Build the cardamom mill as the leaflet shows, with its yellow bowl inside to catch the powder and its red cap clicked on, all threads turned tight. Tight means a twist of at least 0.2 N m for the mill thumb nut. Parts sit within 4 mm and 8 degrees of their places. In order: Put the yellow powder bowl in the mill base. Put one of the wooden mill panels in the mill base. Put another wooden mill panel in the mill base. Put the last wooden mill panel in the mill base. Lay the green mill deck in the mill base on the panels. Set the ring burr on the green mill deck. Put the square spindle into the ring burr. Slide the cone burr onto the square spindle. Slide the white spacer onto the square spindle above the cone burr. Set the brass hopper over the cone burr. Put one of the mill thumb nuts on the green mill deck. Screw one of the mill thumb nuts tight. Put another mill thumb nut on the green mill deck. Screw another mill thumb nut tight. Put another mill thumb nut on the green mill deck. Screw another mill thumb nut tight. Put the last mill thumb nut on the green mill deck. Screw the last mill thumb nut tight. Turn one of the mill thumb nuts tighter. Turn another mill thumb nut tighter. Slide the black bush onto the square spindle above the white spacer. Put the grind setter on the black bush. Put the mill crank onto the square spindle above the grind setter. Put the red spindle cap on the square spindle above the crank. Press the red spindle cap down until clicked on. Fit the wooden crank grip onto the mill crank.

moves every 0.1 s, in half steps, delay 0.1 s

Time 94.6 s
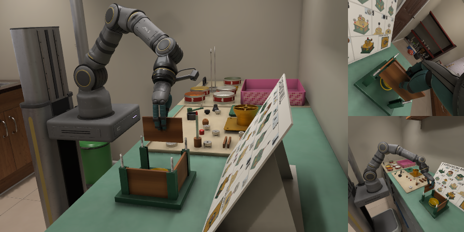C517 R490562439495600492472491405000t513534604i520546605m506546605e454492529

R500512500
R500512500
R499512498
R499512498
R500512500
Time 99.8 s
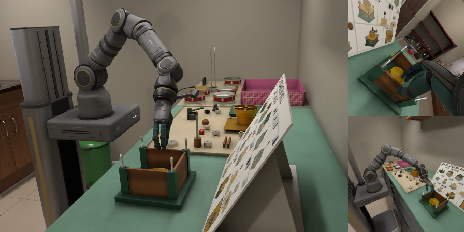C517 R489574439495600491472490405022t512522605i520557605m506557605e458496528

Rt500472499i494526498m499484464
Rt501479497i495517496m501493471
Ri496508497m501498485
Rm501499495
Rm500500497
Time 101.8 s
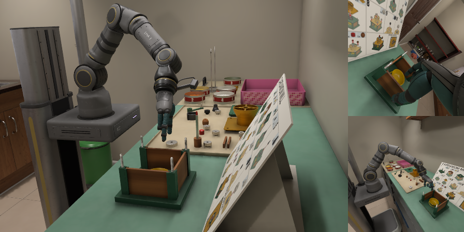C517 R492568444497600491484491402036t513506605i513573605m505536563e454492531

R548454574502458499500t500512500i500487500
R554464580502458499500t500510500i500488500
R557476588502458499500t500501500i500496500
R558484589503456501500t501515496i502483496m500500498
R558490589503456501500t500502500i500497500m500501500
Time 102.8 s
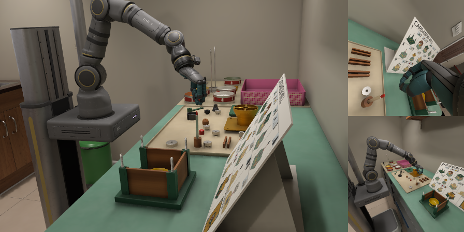C517 R518558483502600493550493414000t514531602i517547603m505536561e439481542

R558510589503456501500i497505501
R559512591503456501500i499502500
R558512589502456499500
R560514589503458501500
R560514589503458501500
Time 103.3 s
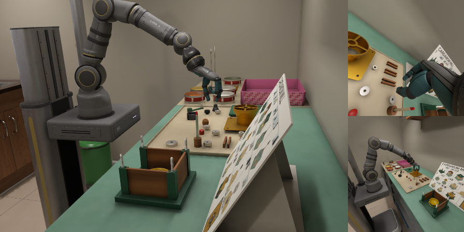C517 R531561504503600495577494436012t513522604i513556605m505537563e441482544

R560516589503456501500
R558516589503456501500
R557518588503456501500
R558518589503456501500
R558520589503456501500
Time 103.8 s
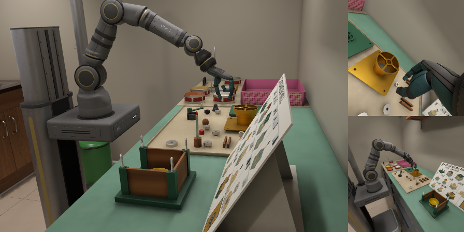C517 R545565525503600497594497466012t513522604i513557605m505537563e447485543

R557522588503458501500
R559524587503458501500
R559524587503456501500
R559524587500456500500
R557524588500456500500
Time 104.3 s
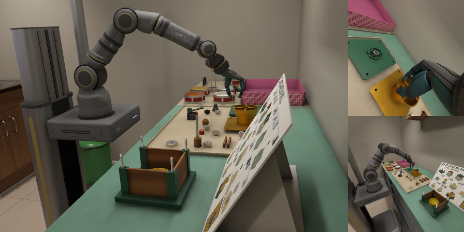C517 R558570546502600499600498500012t513522604i513557605m505537563e458492540

R557528588500458500500
R556532586503458501500
R555534582501458502500
R547532572501462502500
R540528563500466500500
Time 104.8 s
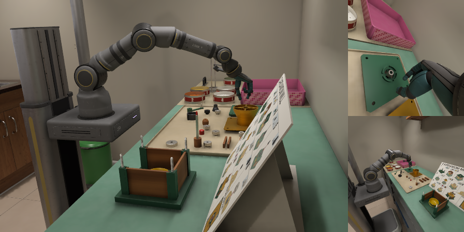C517 R572577566500600499594500534012t513522604i513557605m505537563e472509540

R530522546502474499500
R522518531502482499500
R513510516
R505504506500496500500
hold
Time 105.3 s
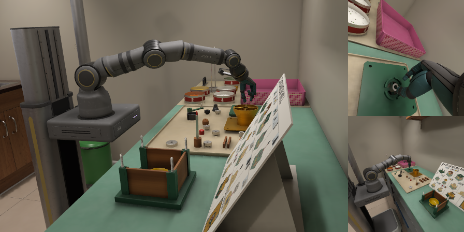C517 R577582575500600500587500548012t513522604i513557605m505537563e479525545

hold
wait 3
R498498496
hold
hold
hold
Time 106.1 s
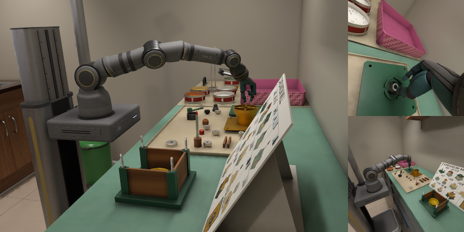C517 R577582574500600500587500549012t513522604i513557605m505537563e479525545

R497506499
R496518497
R496530496
R496536496502502499500
R496532497
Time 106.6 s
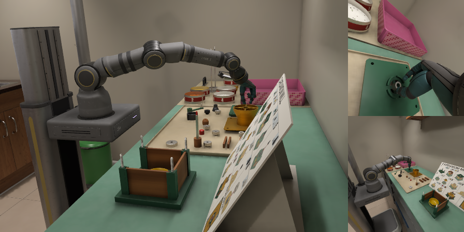C517 R577585574500600500587500549012t513522604i513557605m505537563e479525544

R497524499
R500518500
R500514500
R499510498
R499504498
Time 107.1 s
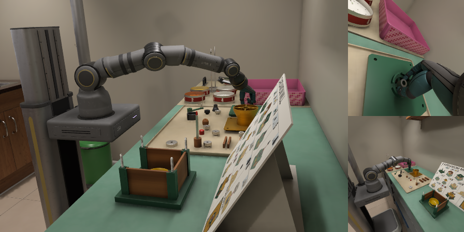C517 R577590574500600500588499548011t513523604i513556605m505537563e480527543

Rt500502500i500498500
Rt500504500i500496500
hold
Ri500501500
Rt500504500
hold
Rt500504500
Rt500504500
Rt500504500
Rt500505500
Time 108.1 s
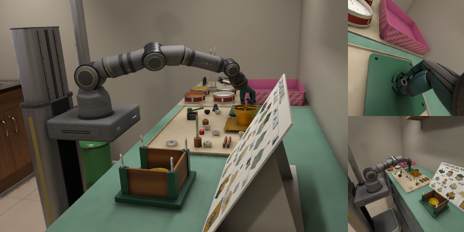C517 R576590574500600500588500548007t513527604i513557605m505537563e480527543

Ri500499500
Rt500506500i500499500
Rt500506500
Rt500507499
Rt500509497i501491498m500500499
Rt502520491i503478493m500500497
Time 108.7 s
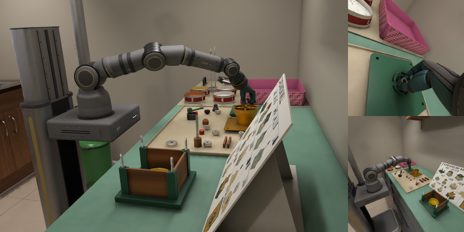C517 R576590574500600500588500548004t513532606i513560606m505537563e480527543

Rt504530483i506467485
Rt504532482i506466484m500500497
Rt504531482m500500497
hold
Rm500500497
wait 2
R499496498m500500498
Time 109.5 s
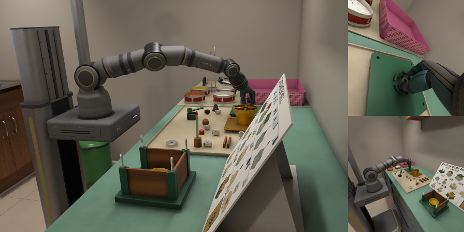C517 R577591574501600500588499548001t513534604i512558605m505537556e480527543

R499492498
R499484498
R499474498m500501498
R499460498
R497446495500504500500
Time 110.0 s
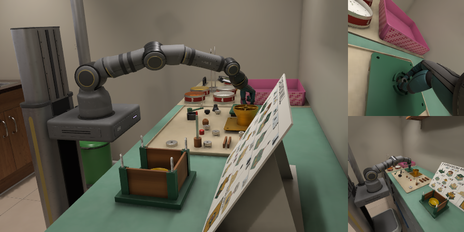C517 R577589574500600500588500548001t513533604i512558605m505537554e480526543

R491430487500508500500
R486424476500512500500
R475418459499516498500e467426470
R467420443500522500500e458420465
R455422424500526500500
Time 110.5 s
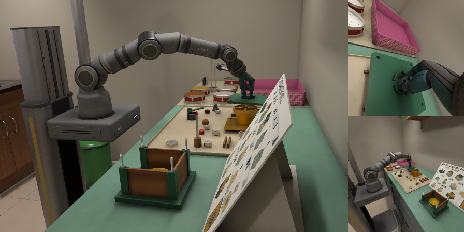C517 R574576570500600500591500542002t513533604i512558605m505538553e476516541

R446428411500530500500
R439438401500532500500
R436446395500532500500
R435456392500530500500
R435462387500530500500
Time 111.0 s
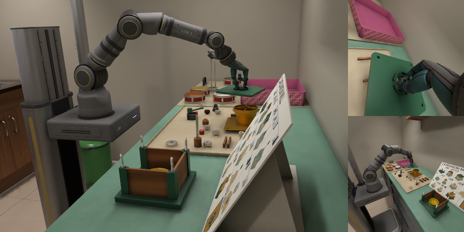C517 R561561548500600500598500518002t513533604i512557605m505538553e461497534

R435466387500530500500
R433470388500532500500
R433472388500532500500
R433476388500532500500
R434478386500532500500
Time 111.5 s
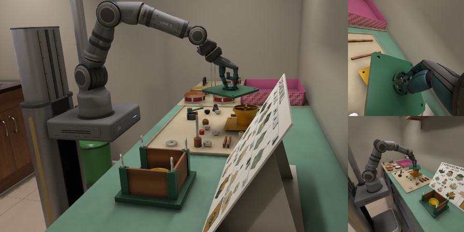C517 R546555522501600500600499493002t513533604i512557605m505538553e446486531

R433480388498530501500
R432482386498530501500
R432482386498530501500
R432484386500532500500
R432486386500532500500
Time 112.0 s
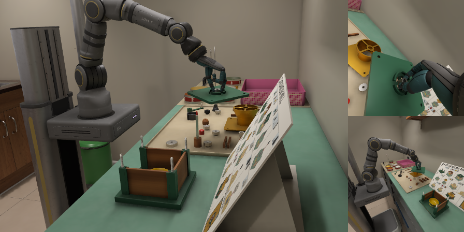C517 R531552496501600499595499469002t513533604i512557605m505538553e436482531

R433490388500532500500
R434490386500532500500
R434490386500530500500
R432492386498530501500
R433494388498532501500
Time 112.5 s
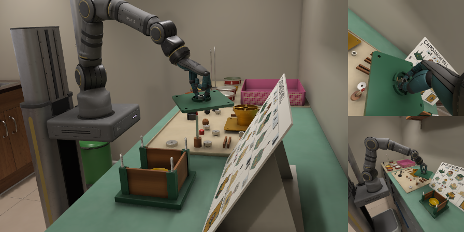C517 R517550472501600500585499448002t513533604i512557605m505538553e432481528

R433496388498532501500
R433498388500532500500
R432498386500530500500
R432500386500532500500
R434504390498530501500
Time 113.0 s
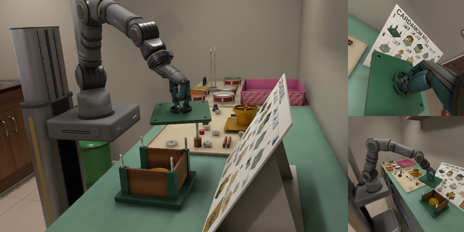C517 R501551446500600500570500428002t513533604i512557605m505538553e432484521

R440514398497528499500t503530483
R445524409497526499500
R454530427498522501500
R465530444498518501500
R477526462
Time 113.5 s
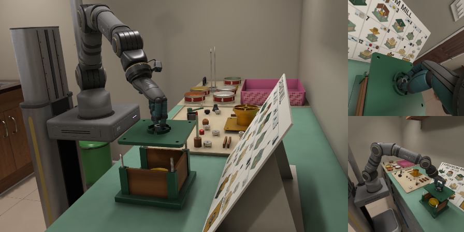C517 R488556423500600500552500415002t513533604i512557605m505538553e434490511

R487522479499506498500
R494512492
hold
R501496502498500501500
R501494502
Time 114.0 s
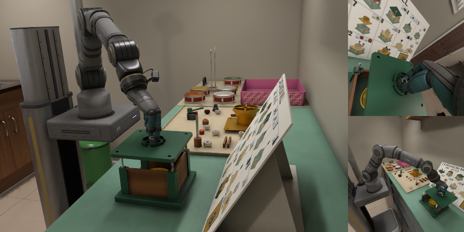C517 R484561418500600500548500412002t513533604i512557605m505538553e435493507

hold
hold
hold
R501494502
R502494504
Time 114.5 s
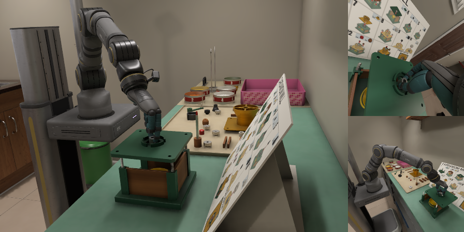C517 R484561418500600499548499412002t513533604i512557605m505538553e435493507

hold
hold
hold
R499496512498500501500
R499498521496498502500
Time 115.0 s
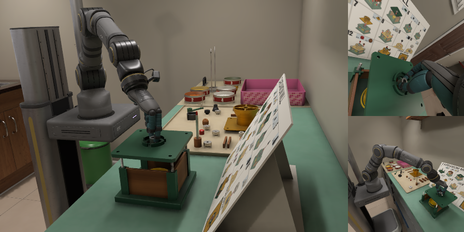C517 R484561418500600499548499412002t513533604i512557605m505538553e435493508

R501498529495496503500
R501498529495496503500
R501498529496496504500
R499498525496496504500
R499498516
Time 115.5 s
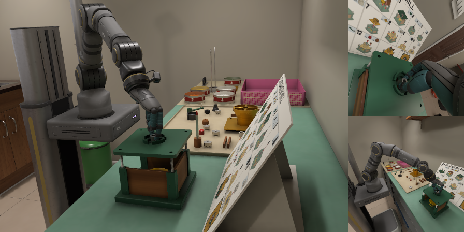C517 R484562424498600496550498413002t513533604i512557605m505538553e435490512

R500494509
hold
hold
hold
R500496500
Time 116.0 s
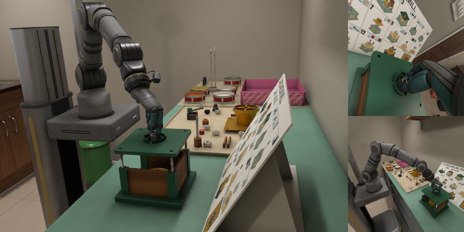C517 R484562426497600495551497414002t513533605i512557605m505538553e435489514

R500500500
R500502500
R500504500498502501500
R500504500
R501504502
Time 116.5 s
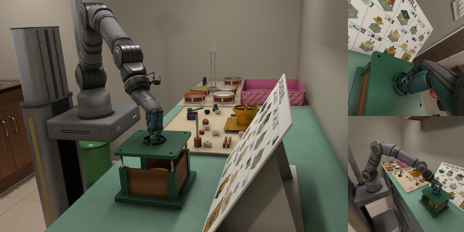C517 R484563425496600495551497414002t513533604i512557605m505538553e435489513

R500504500
R500504500
R500504500
hold
hold
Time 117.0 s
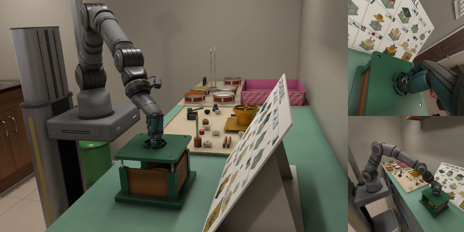C517 R484566425496600494550497414002t513533605i512557605m505538553e436490513

hold
hold
R501498502t502530483i506467483
R501504502
R501508502
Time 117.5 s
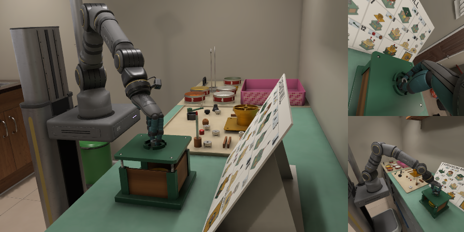C517 R484566425496600494550497414002t513533604i513557605m505538553e436490513

R499508503
R499508503498498501500
R499508503
R501508502
R501508502
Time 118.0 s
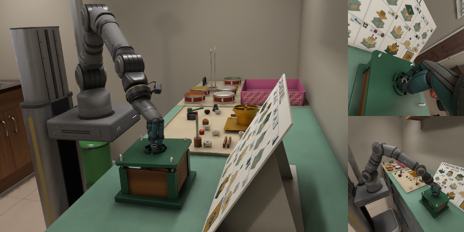C517 R484570426496600493551497414002t513533605i513557605m505538553e436490512

R501508502
R501508502
R501506502
R501506502499498503500
R501504502
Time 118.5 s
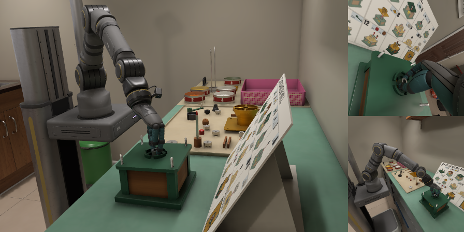C517 R484572426496600493551496414002t513533605i513557605m505538553e437491511

hold
R501494502500500500500
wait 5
R499500503t502521491i503477492
Rt500505499i500494499
Rt500499500i500501500
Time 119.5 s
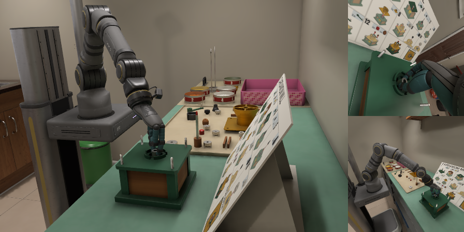C517 R484573426495600493551497414002t513533605i513557605m505538553e438491511

Rt500498500i500501500
R500500500t500498500i501501500
Rt500497500i501501500
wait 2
Rt500497500i500499500
Ri500498499
Rt500497500i500497499
Rt500497501
Rt500497501i500497500
Rt500496501
R499496503i500497500
R499484503i500496500
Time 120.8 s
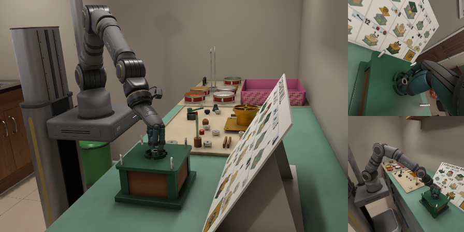C517 R484573426495600493551497414006t513530604i514559605m505538553e437491511

R502472508t500491501i499500500m500500501
R504462522502502499500t500483500i499507500m500499505
R509460540502504499500t500481500i499515500m500498506
R513462563502506499500t500482500i500518500m500499506
R519466582500508500500i500511499m500500505
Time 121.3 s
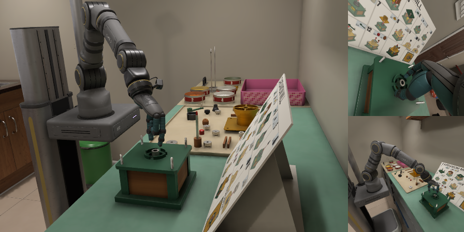C517 R485566431495600494550497413028t513512605i512569606m505536558e437488515

R523478605502510499500i500503499
R526492619502510499500
R528502627502510499500m500500501
R529508629502510499500
R529510629502512499500
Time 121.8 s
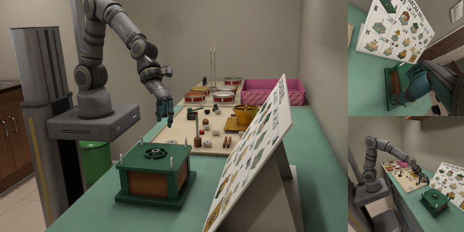C517 R491563456496600495543497410040t513503605i512575605m505536562e435481533

R529512629504512498500
R529512629504512498500
R529514629504510498500
R529516629502512499500
R528516627502512499500
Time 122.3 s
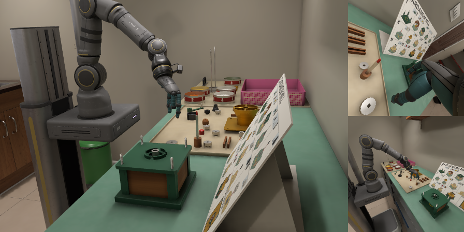C517 R497566486497600497535498406040t513503605i512575605m505536562e428478542

R530516626502512499500
R528516627504510498500
R528518627504510498500
R528520627504510498500
R530522626502512499500
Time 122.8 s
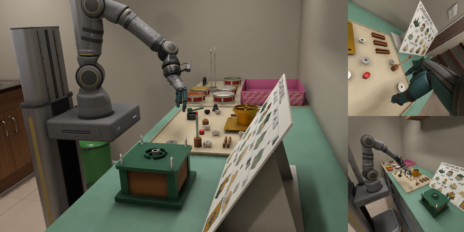C517 R503570516498600498527498404040t513503605i512575605m505536562e430478546

R528522627502512499500
R528522627502510499500
R527524625504510498500
R526528623504510498500
R526530619504510498500
